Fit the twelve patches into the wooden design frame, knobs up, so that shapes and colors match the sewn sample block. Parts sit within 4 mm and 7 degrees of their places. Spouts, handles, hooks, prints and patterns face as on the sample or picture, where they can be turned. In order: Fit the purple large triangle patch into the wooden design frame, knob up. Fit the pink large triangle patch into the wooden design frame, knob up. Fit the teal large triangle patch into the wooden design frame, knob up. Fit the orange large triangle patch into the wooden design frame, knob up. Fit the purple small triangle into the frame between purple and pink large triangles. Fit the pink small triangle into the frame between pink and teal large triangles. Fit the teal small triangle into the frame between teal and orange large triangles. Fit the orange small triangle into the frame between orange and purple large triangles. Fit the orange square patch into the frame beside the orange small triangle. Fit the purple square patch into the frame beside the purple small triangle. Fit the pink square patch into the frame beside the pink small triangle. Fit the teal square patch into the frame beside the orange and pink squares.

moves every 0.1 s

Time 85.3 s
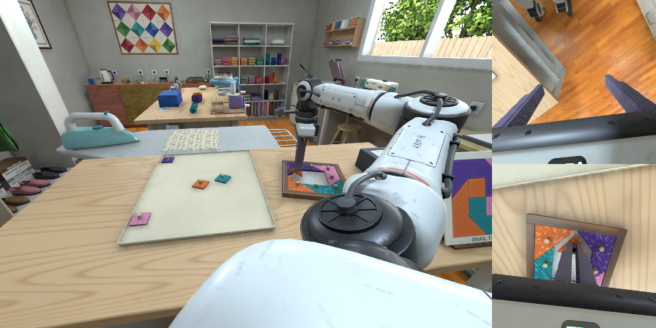C530 R548589401500600500513500599008e583525335 L388513222500600500464500407128e440477178 E432530

hold
hold
R500507500
R501513501500501500500
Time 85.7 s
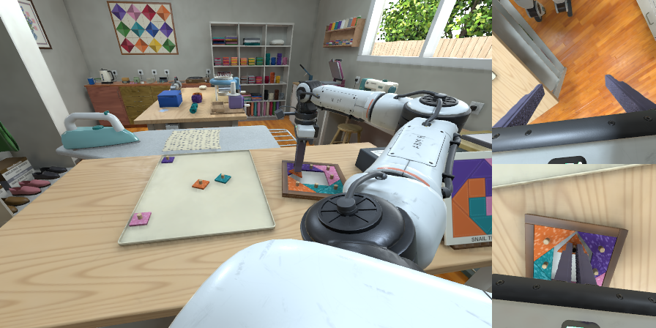C530 R548591401500600500514500599008e583525335 L388513222500600500464500407128e440477178 E432530

R500513500
R499510500
R499506500
R498504500
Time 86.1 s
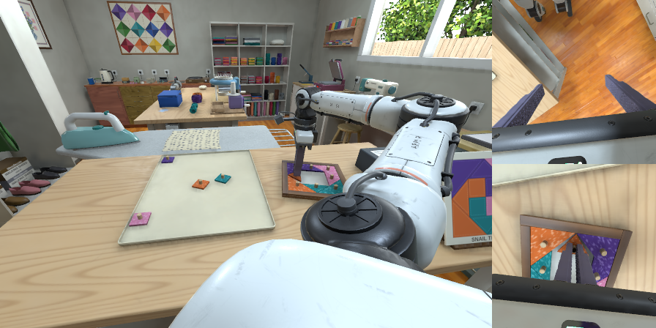C530 R548595401500600500514500599008e583526335 L388513222500600500464500407128e440477178 E432530

hold
R499501500500500500518
hold
hold
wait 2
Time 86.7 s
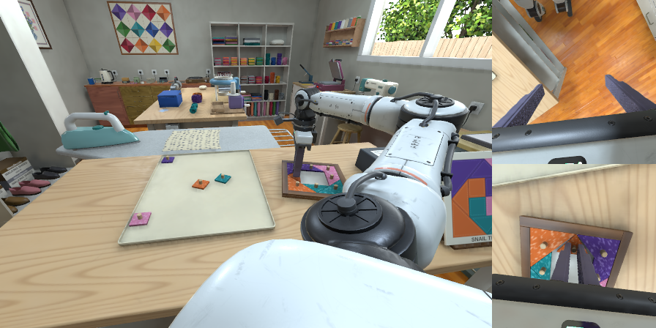C530 R547595401500600500514500599025e583526335 L388513222500600500464500407128e440477178 E432530

hold
hold
hold
R500491500
R499483500
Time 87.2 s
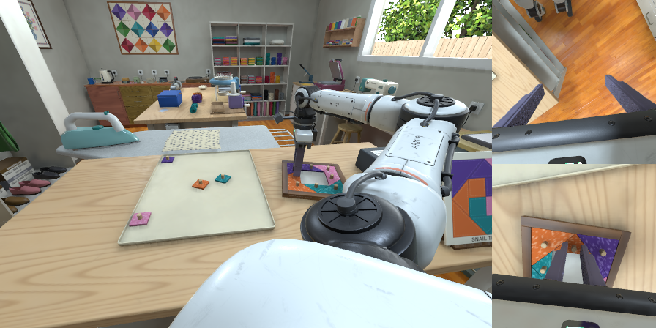C530 R547593401500600500514500599026e583525335 L388513222500600500464500407128e440477178 E432530

R491486499500500501500
R480492498500501502500
R466495496501502502500
R454496495501503503500e489507512
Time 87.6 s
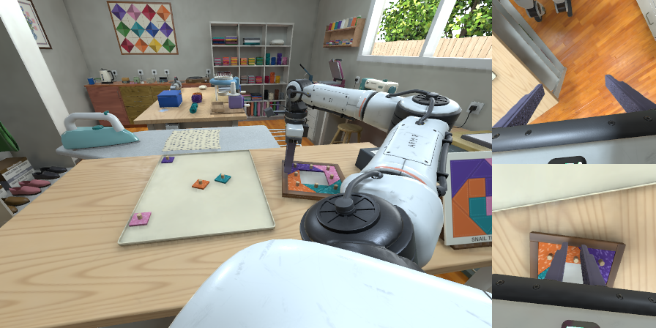C530 R536589399498600501516500599026e581525337 L388513222500600500464500407128e440477178 E432530

R445498494500503504500
R439499493500503504500
R437500492501503504500
R437500492501503505500
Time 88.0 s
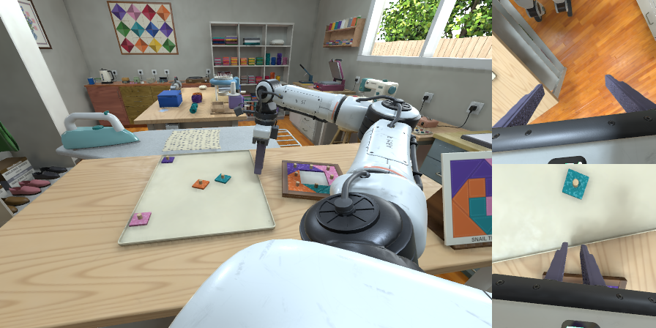C530 R509589396492600502521500598026e572529345 L388513222500600500464500407128e440477178 E432530

R438499493501503505500
R438500493501503504500
R437502493501503505500
R438503493502503505500
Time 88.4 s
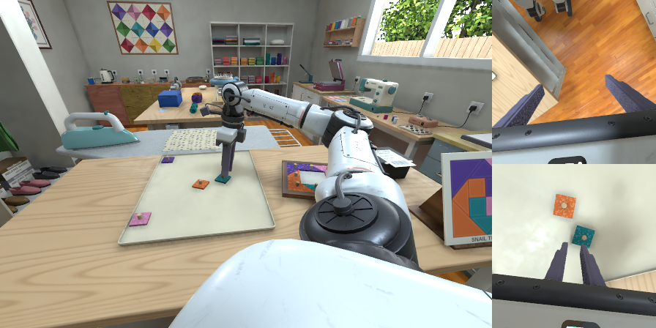C530 R481589392485599504526500597026e557536353 L388513222500600500464500407128e440477178 E432530

R444504494502503504500
R452506495501503504500
R465507496501502503500e478506506
R478506498501501502500
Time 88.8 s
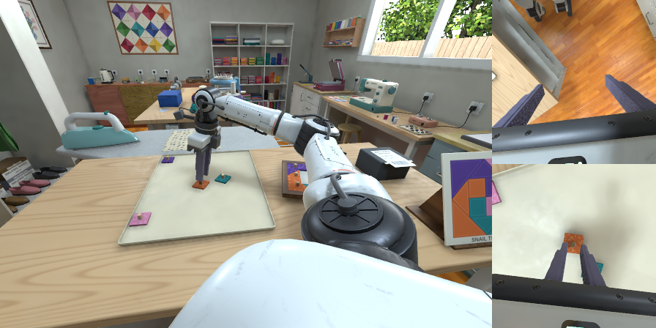C530 R462592390481598506529500596026e543542357 L388513222500600500464500407128e440477178 E432530

R490503499
hold
R500500500
hold
R500501500
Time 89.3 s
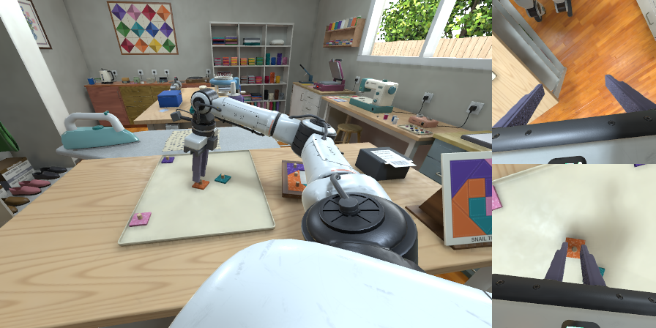C530 R460592390480598506529500596026e541543357 L388513222500600500464500407128e440477178 E432530

R501508501500501500500
R502514502500501500481
R501511502
hold
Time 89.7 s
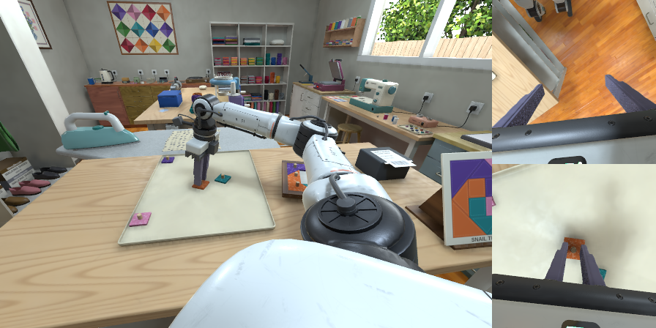C530 R461597390480598506530500595016e542543357 L388513222500600500464500407128e440477178 E432530

R500501499
hold
hold
R500501500500500500497
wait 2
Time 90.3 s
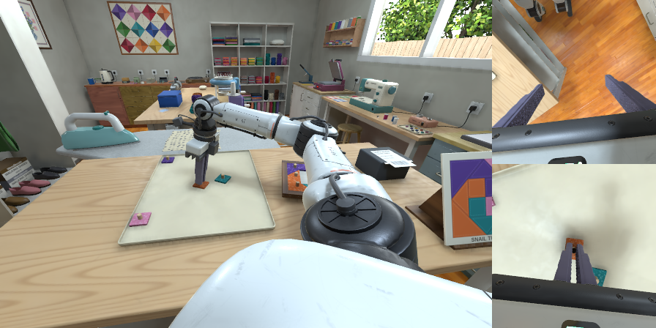C530 R461597390480598507530500595009e542543357 L388513222500600500464500407128e440477178 E432530

R500491500
R501482500500501500500
R505480501500503500500
R513483502500507500500
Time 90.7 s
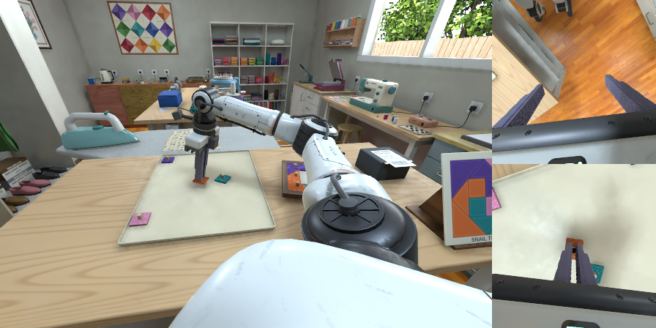C530 R462591390480598507532500595009e542542357 L388513222500600500464500407128e440477178 E432530

R531487506500514500500
R549490508500520500500
R558493508500524500500
R560496509499525500500
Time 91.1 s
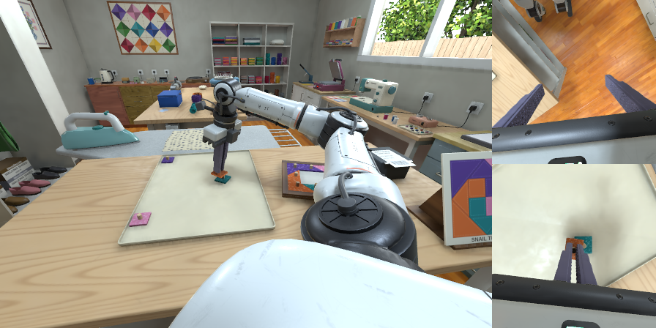C530 R481586394483598513558500582009e558536353 L388513222500600500464500407128e440477178 E432530

R560498509499524500500
R561500509500524500500
R561500509500525500500e534487475
R560500509499525499500
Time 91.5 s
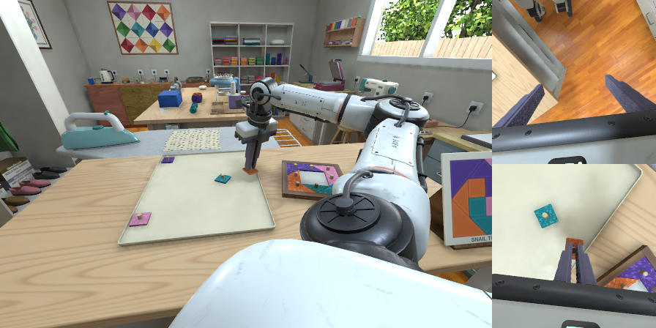C530 R508586398488598518584500554009e576528342 L388513222500600500464500407128e440477178 E432530

R560501509499524499500
R561502509500524499500
R561502509500525500500e520494477
R560503508500524500500e516497481
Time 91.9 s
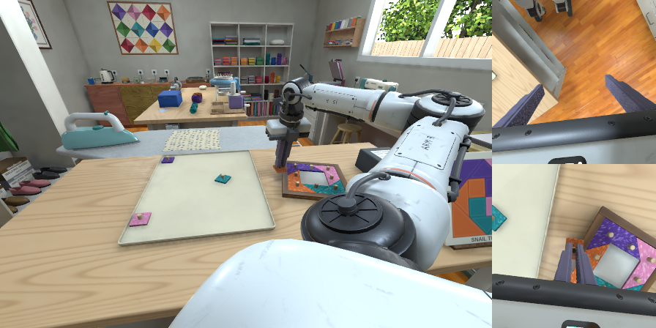C530 R535586402496598520598501518009e586524332 L388513222500600500464500407128e440477178 E432530

R553504508500522499500e512497484
R545505507500519499500
R533504505500513499500
R522503503500508499500
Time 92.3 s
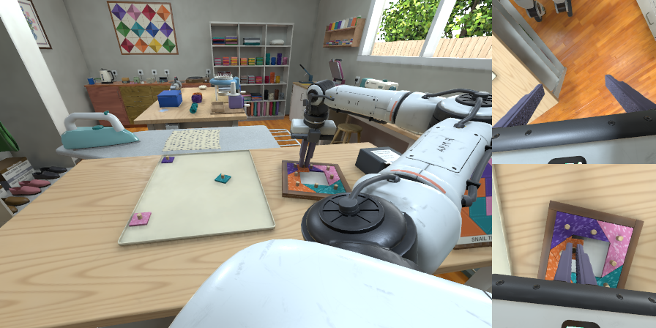C530 R555588406502598520600500490009e590523326 L388513222500600500464500407128e440477178 E432530

R511502501500505499500
hold
hold
hold
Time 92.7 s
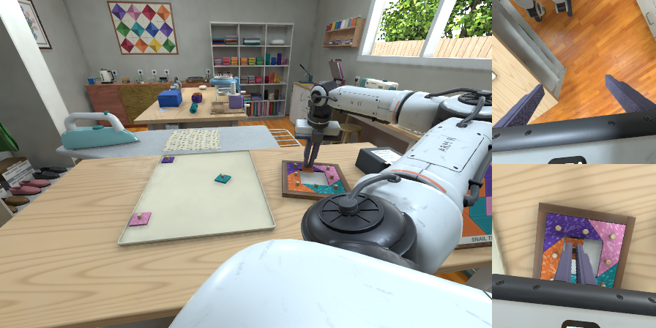C530 R558589406503598520599500486009e591522326 L388513222500600500464500407128e440477178 E432530

hold
R500506500
R500512500500499500500
R500513501
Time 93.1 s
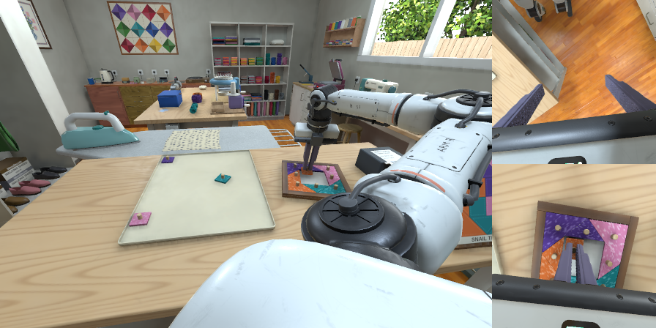C530 R558592406503598520599499487009e591523326 L388513222500600500464500407128e440477178 E432530

R500511501
R499506501
R498503501
R499502502
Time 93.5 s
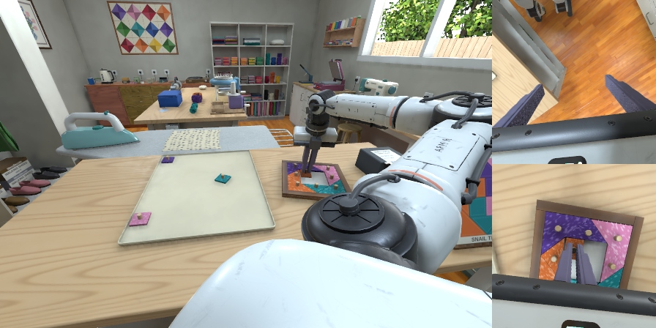C530 R557595406503598520599500487009e590523326 L388513222500600500464500407128e440477178 E432530

R500501501500500501518
hold
hold
hold
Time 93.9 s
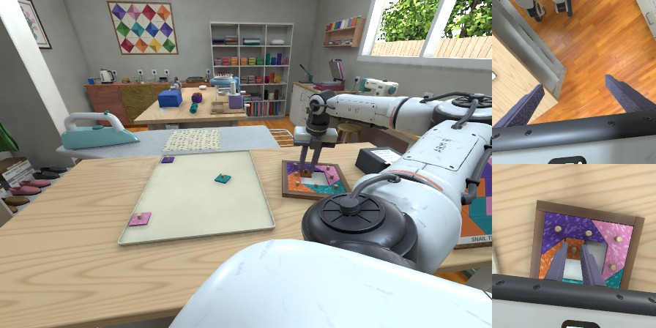C530 R558595406502598520599500487027e591524326 L388513222500600500464500407128e440477178 E432530

hold
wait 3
R500491500
R498483500501500499500
R491486502502498499500e499500502
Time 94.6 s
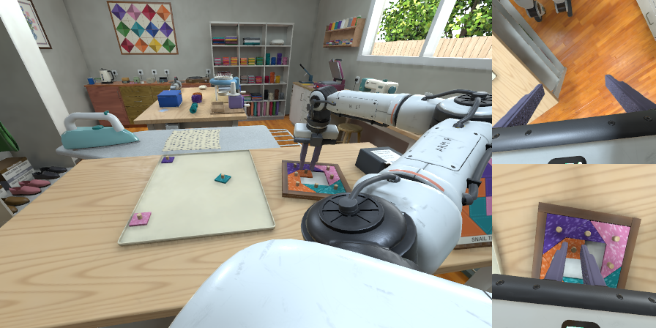C530 R557591406503598521599500487027e590522326 L388513222500600500464500407128e440477178 E432530

R480493504502496500500
R466496508504493500500
R454496510506491499500
R445497512507489500500e484506520
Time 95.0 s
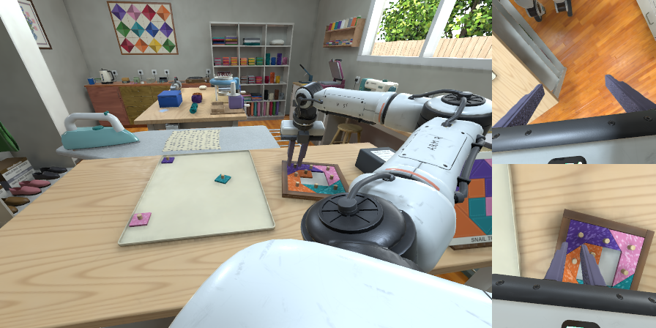C530 R543589409501596527600500497027e587523331 L388514222500600500464500407128e440477177 E432530

R440499513507487500500e481510523
R438499514508487501500
R437499514508487501500
R438500513508487502500
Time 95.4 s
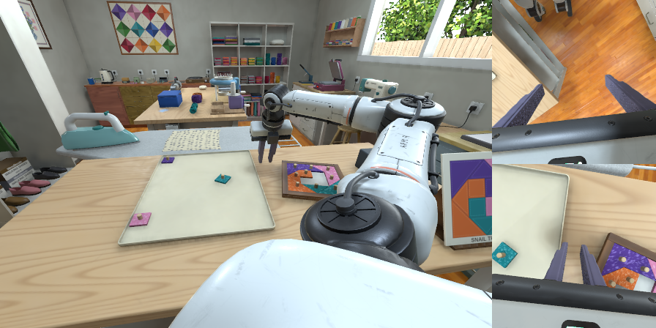C530 R515588415494593537599500517027e577527341 L388514222500600500464500407128e440477177 E432530

R438500513508487502500
R438499514509487502500
R437499514508487503500
R437499514508487504500
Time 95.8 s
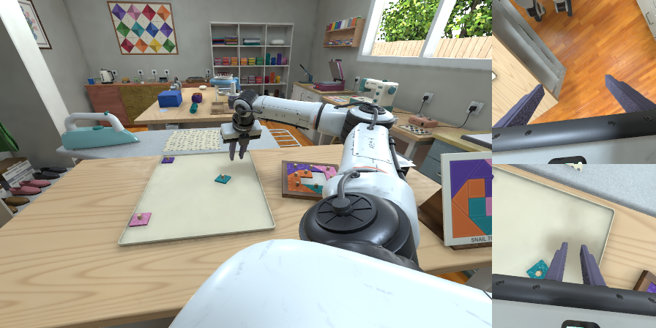C530 R487588421483587546593500536027e563534351 L388514222500600500464500407128e440477177 E432530

R438499513508487504500
R438499513508487504500
R438499513507487504500
R438499513507487505500
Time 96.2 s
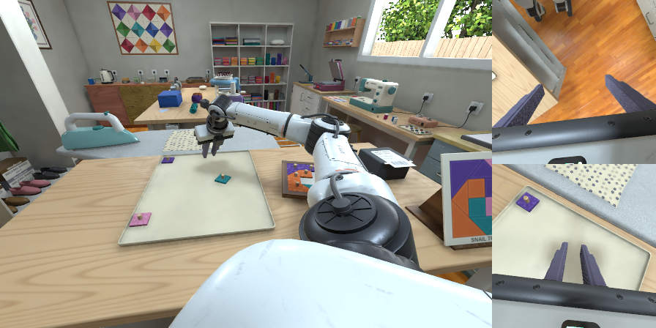C530 R459588426468581550584500554027e546542357 L388514222500600500464500407128e440477177 E432530

R437499513507487506500e460513506
R438500513507487506500e459512503
R439501513507488505500e455511500
R444505512506489505500e457509497
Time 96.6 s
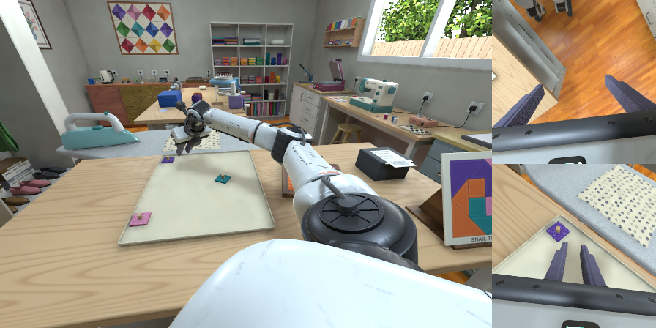C530 R431588431453573549572500569027e526548358 L388513222500600500464500407128e440477177 E432530

R452506510505490505500
R466506508504493504500
R479505506503496503500
R491503504502498502500
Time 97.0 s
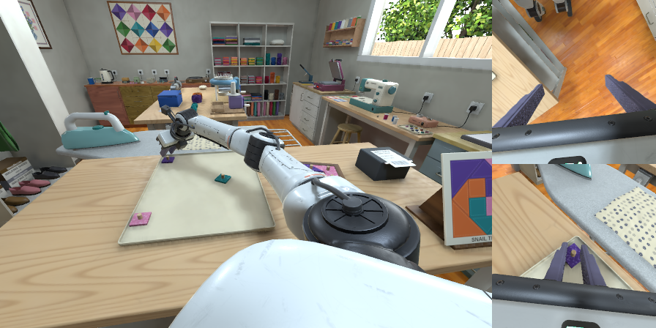C530 R415591434443568547563500577027e512550355 L388513222500600500464500407128e440477178 E432530

hold
hold
hold
R501508502
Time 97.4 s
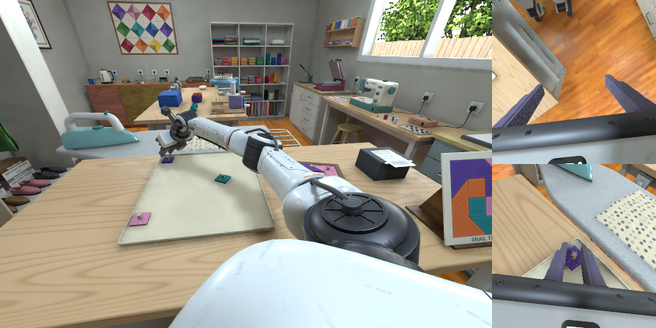C530 R414591435442567547563500578027e511550355 L388513222500600500464500407128e440477178 E432530

R501514503500500500481
R501511501
R501504500
hold
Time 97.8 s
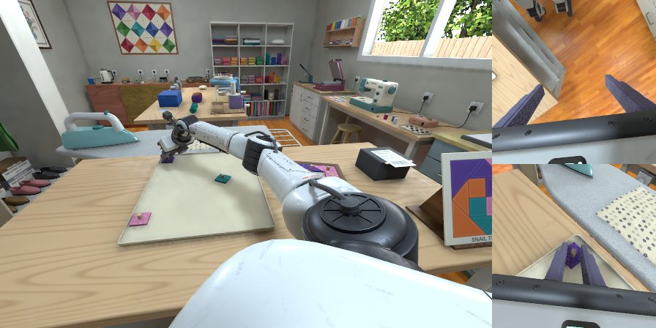C530 R415595435442567547563500578016e511552355 L388513222500600500464500407128e440477178 E432530

R500500500
hold
hold
R500500500500500500497
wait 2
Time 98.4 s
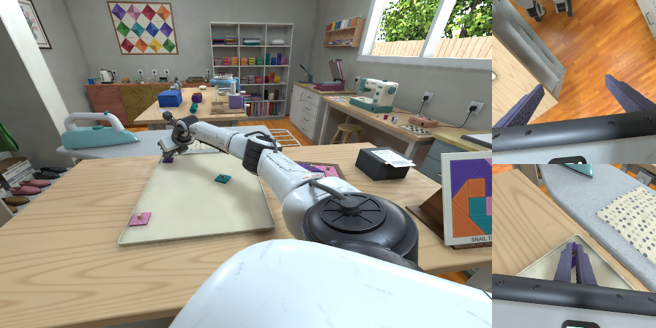C530 R415595435442567547563500578009e511552355 L388513222500600500464500407128e440477178 E432530

R500491500
R501482500
R506480499500503500500
R514484497500506500500
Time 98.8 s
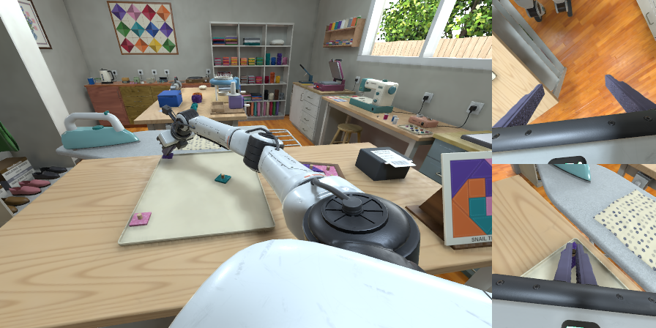C530 R416589435443567548564500577009e513550356 L388513222500600500464500407128e440477178 E432530

R531488494500511500500
R548492491500516500500
R557495489500519500500
R561496488499520500500
